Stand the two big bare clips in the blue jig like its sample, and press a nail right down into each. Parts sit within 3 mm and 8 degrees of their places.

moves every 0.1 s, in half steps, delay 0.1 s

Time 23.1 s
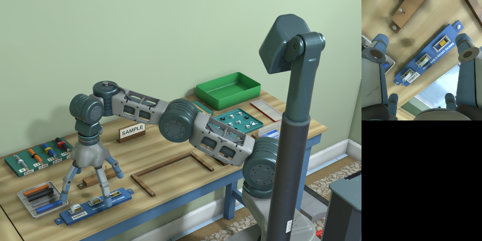C532 R442752567500600500559500419160t500407658i594500657m500593658r406500657e507696570

R531502528500518500500t500505500
R554502547498528502500t500505500m500496500r505500500
R570504562498536502500t500504500i496500500m500496500r505500500
R579502569500542500500t500504500i495500500m500496500r505500500
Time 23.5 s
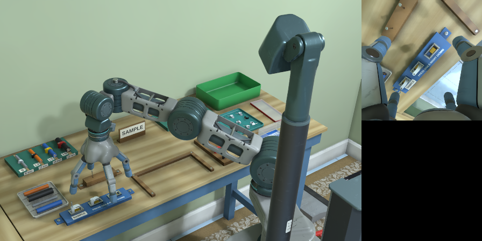C532 R450752573500600500545500411157t500413658i588500658m500589658r412500658e513696574

R581502570498544498500t500504500r505500500
R581504570498544498500t500504500i496500500m500497500r504500500
R581504570498544500500t500504500i496500500m500497500r504500500
R581502570500544500500t500504500i496500500m500497500r504500500
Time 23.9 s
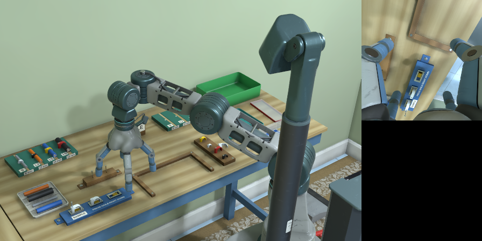C532 R465752586500600500518500402148t500417658i583500658m500585658r418500658e529696581

R581502570500544500500t500504500i496500500m500497500r504500500
R578504571498544500500t500504500i496500500m500497500r504500500
R578504571498544498500t500504500i496500500r504500500
R580502572498544498500t500504500i496500500m500497500r504500500
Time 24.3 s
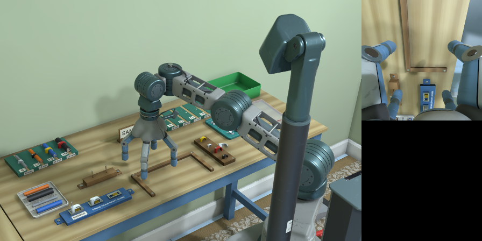C532 R482752601499600500484500401139t500423658i578500658m500581658r423500658e545697586

R581502570500544500500t500504500i496500500m500497500r504500500
R581502570500544500500t500504500i496500500m500497499r504500500
R579504569500544500500t500504500i496500500m500497499r504500500
R578504571500544500500t500504500i496500500m500497500r504500500
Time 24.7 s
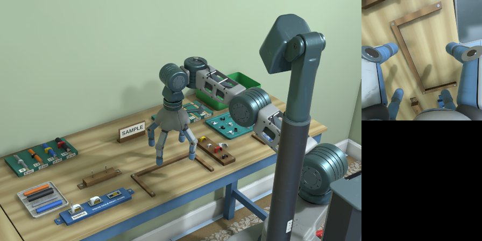C532 R500752615499600500453500412130t500428658i574500658m500577658r427500658e559696590

R578502571498544500500t500504500i496500500m500496500r504500500
R578502571498542498500t500504500i496500500m500495500r504500500
R578504571500544498500t500504500i496500500r504500500
R581502570502544500500t500504500i496500500m500496500r505500500
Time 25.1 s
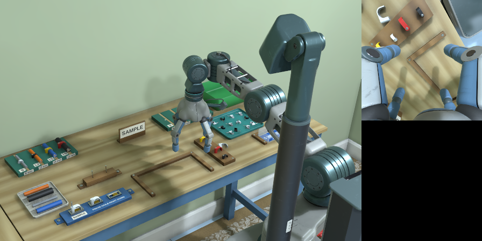C532 R519752632500600500424500435120t500433658i569500658m500572658r432500658e570696595

R579502569500544500500t500504500i496500500m500495500r505500500
R575502567500542500500t500504500i496500500r505500500
R570504564500540500500t500504500i496500500m500495500r505500500
R560512552502534498500t500504500i496500500m500495500r505500500
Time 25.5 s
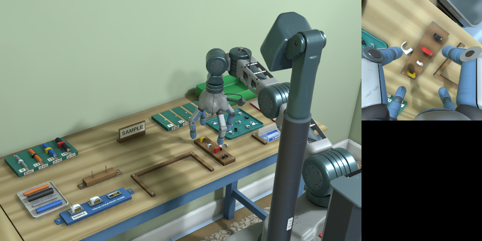C532 R537752646500600499407499463110t500438658i564500658m500567658r437500658e581696599

R542528536502524498500t500504500i496500500m500495500r505500500
R524538523500514500500t500505500i495500500m500495500r505500500
R510536510t500505500m500495500r505500500
R501526504t500505500i495500500m500495500r505500500
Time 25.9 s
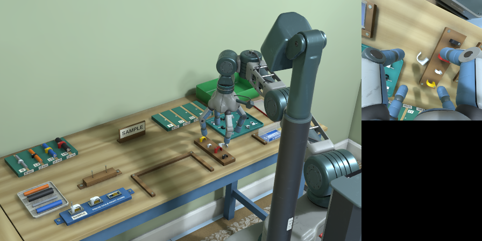C532 R545757653500600500402500479099t500444658i559500658m500562658r443500658e586701602

Rt500505500i495500500m500495500r505500500
Rt500505500i495500500m500495500r505500500
R500502500t500505500i495500500m500495500r505500500
Rt500506500i495500500m500495500r505500500
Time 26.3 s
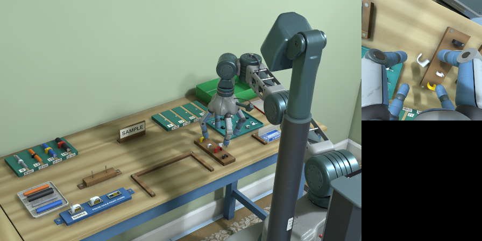C532 R545759653500600500402500479089t500449658i555500658m500557658r448500658e586704602

Rt500506500i495500500m500495500r505500500
Rt500506500i495500500m500495500r505500500
Rt500506500i494500500m500495500r506500500
Rt500506500i494500500m500495500r506500500
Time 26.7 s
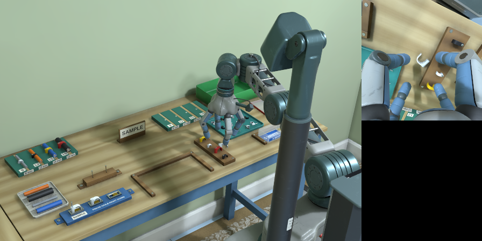C532 R545759653500600500402500479074t500457658i549500658m500550658r454500658e586704602

R502504502t500506500i494500500m500495500r506500500
Rt500506500i494500500m500495500r506500500
Rt500506500i494500500m500494500r506500500
Rt500506500i494500500m500494500r506500500
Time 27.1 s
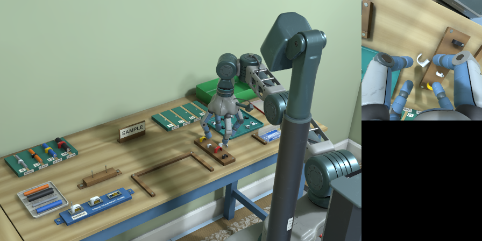C532 R545760653500600500402500479061t500465658i541500658m500545658r461500658e586704602

Rt500506500i494500500m500494500r506500500
Rt500506500i494500500m500494500r506500500
Rt500506500i494500500m500494500r506500500
Rt500506500i494500500m500494500r506500500
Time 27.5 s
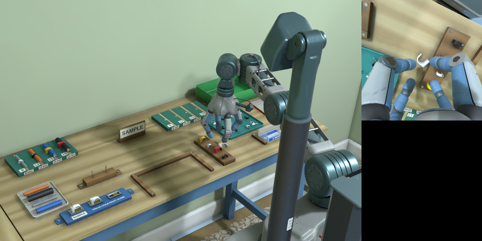C532 R545760653500600500402500479046t500472658i534500658m500538658r468500658e586704602

Rt500506500i494500500m500494500r506500500
Rt500506500i494500500m500494500r506500500
Rt500506500i494500500m500494500r506500500
Rt500506500i494500500m500494500r506500500
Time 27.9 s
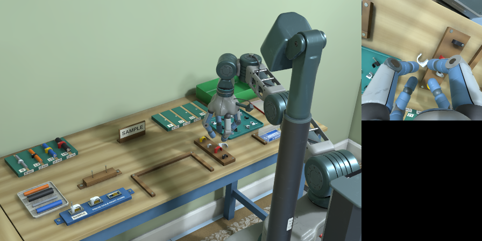C532 R545760653500600500402500479032t500480658i527500658m500531658r475500658e586704602

Rt500506500i494500500m500494500r506500500
Rt500506500i494500500m500494500r506500500
Rt500506500i494500500m500494500r506500500
Rt500506500i494500500m500494500r506500500
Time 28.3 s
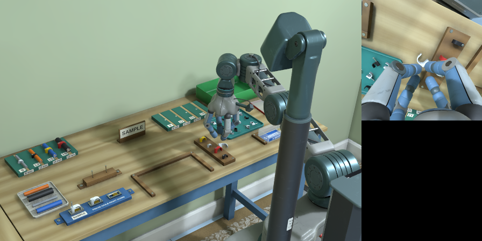C532 R545760653500600500402500479017t500487658i520500658m500524658r482500658e586704602

Rt500506500i494500500m500494500r506500500
Rt500504499i494500499m500494499r506500499
Rt500503499i494500499m500494500r507500499
Ri494500500m500495500r508500499
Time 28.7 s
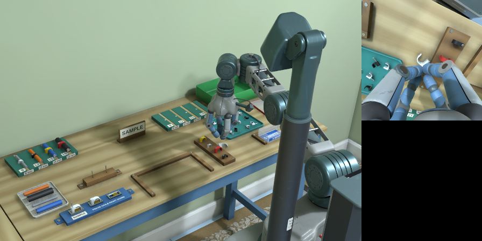C532 R545760653500600500402500479006t500492659i515500658m500517657r487500659e586704602

Ri494500499m500495500
Ri492500499m500495500
Rm500494499
Rm500494499r506500497
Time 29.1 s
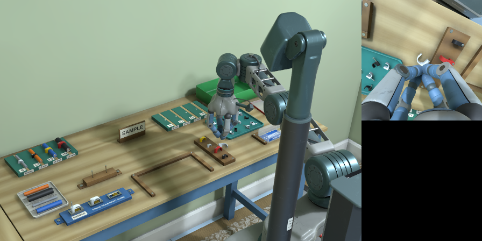C532 R545760653500600500402500479002t500491659i513500660m500512658r488500660e586704602

Rt500505497i492500496m500496498r509500496
Ri491500495m500495497r510500495
Rm500495497
R506506499t500505497i491500495m500494497r510500495
R511512494500498500500
R514516492
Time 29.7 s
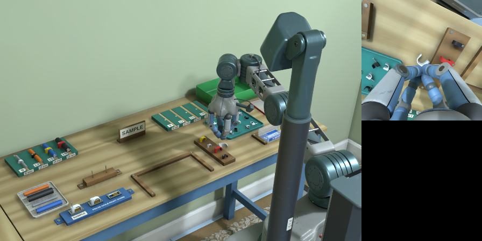C532 R545760652500600500402500478000t500491659i512500659m500511658r488500660e586704602

R513520494r509500495
R509522498
R504522499i492500496
Rt500504497
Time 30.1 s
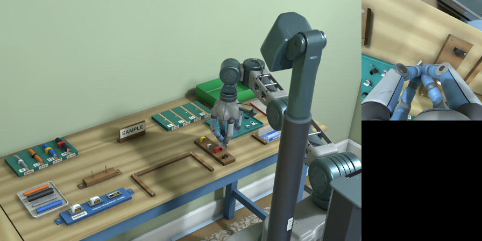C532 R547764651500600500402500478000t500491658i512500659m500510658r488500660e588708601

R502506502r509500495
Rr508500495
R502504502
Rt500504498i493500496r508500496
R502508502
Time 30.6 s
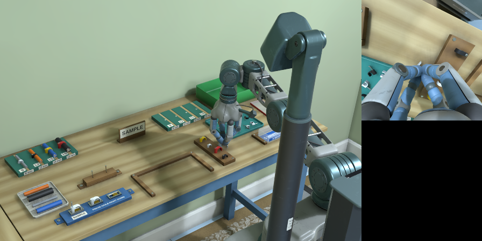C532 R547765651500600500402500478000t500491658i512500659m500510658r488500659e588709601

R502514502
R500516500t500503498r508500496
R500514500500498500500
R508510499500494500500
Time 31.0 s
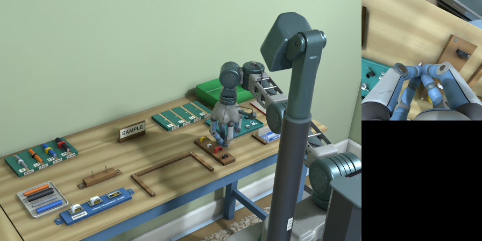C532 R547767651500600500402500478000t500491658i512500659m500510658r488500659e588711601

R518508499500488500500i494500497m500497498r507500497
R525508498500484500500t500504499r508500497
R525508497498482500500t500505499i493500497
R527508497498480500500t500504499
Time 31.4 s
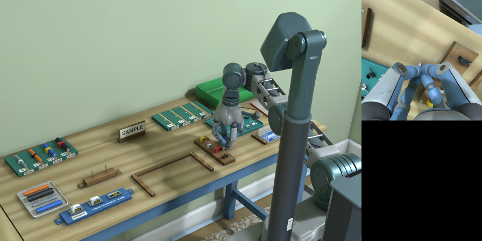C532 R550767650500600501404500470000t500491658i512500659m500510657r488500659e590712600

R527508497500482500500t500505498i492500497r509500497
R527508497500482500500t500504498
R527508497498482500500t500505498
R527508497498482500500r509500496
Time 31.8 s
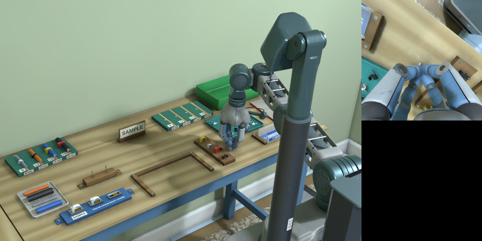C532 R555767649499600501409500458000t500492658i512500659m500510657r488500660e594712599

R527508497498482498500e506496489
R525508497498482498500t500506498r510500496e507498483
R523508498498484500500
R516504499498488500500
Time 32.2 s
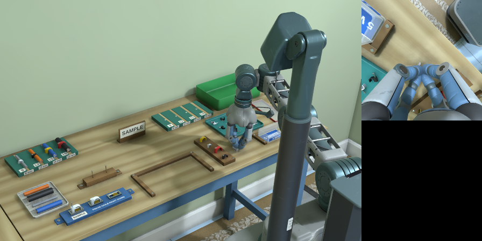C532 R560767648500600501415500447000t500492659i512500659m500510657r488500660e597712598

R508500501i491500496
R502494502t500505497r509500496
R500488500500500500500i492500497m500497499
R500492500
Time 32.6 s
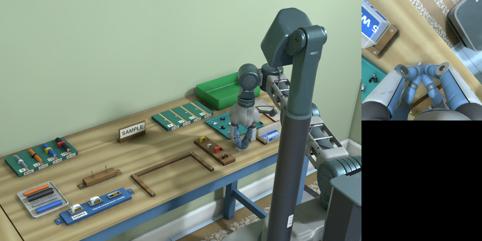C532 R563766648500600500419500442000t500492659i512500659m500510657r488500660e598711597

R500498502i491500496m500496498r510500495
Rm500496498
hold
hold
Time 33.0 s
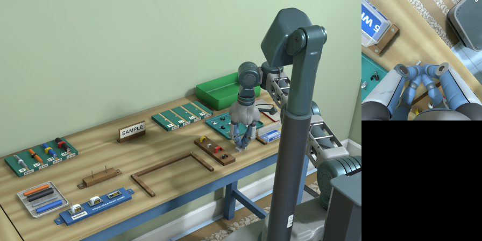C532 R562765648500600500419500442000t500492659i512500660m500510658r488500660e598709597

Rt500504497i492500496r509500495
Rt500498498i499500497m500502499r502500497
Rt500486500i510500498m500512500r490500498
Rt500482500i518500498m500519500r482500498
Rt500481499i517500499m500517500r483500498
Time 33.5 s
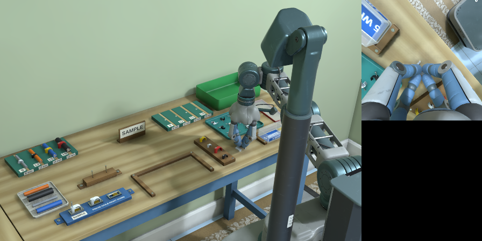C532 R562765648500600500419500442014t500484658i517500658m500516657r484500658e598709597

Rt500489499r488500499
Rr495500500
Rt500499500i501500500
hold
hold
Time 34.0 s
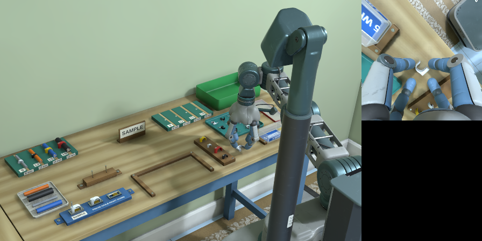C532 R562765648500600500419500442042t500469657i531500657m500530657r469500658e598709597

R502514502500494500500
R500524502500490500500
R499526504500490500500
R499522504500490500500
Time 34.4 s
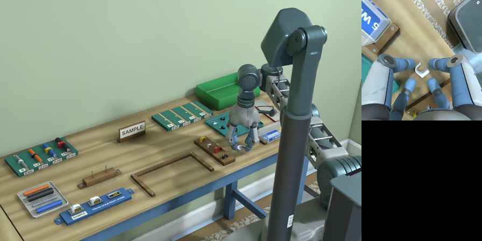C532 R562767648500600500421500438042t500469657i531500657m500530657r469500658e598712598

R502514502e494508489
R502508502
hold
hold
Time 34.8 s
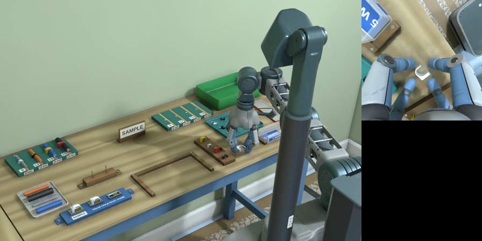C532 R562769648500600500424500435042t500469657i531500657m500530657r469500658e598714597

Rt500505500i495500500m500496500r505500500
hold
Rt500505500i495500500m500496500r505500500
Rt500505500i495500500m500496500r505500500
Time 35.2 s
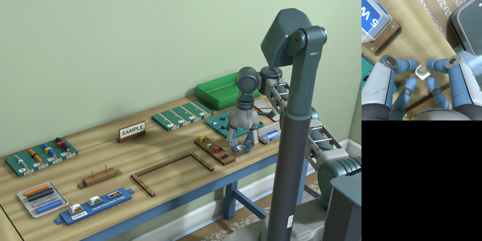C532 R562769648500600500424500435035t500473657i527500657m500527657r473500658e598714597

Rt500505500i495500500m500496500r505500500
Rt500505500i495500500m500496500r505500500
Rt500503500i495500500m500496500r505500500
Rt500499500i495500500m500501500r505500500
